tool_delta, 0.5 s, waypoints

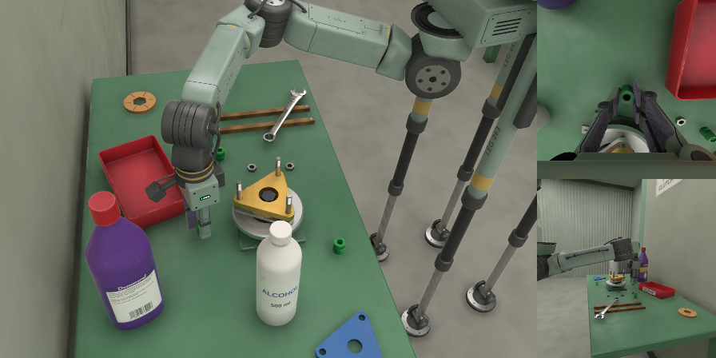R -110 774 604, 0 100 0, -44 0 90, 20. Base. Camera 816, 1 73 68, 100 -2 0

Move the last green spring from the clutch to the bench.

R500500516500500500496 B500500500
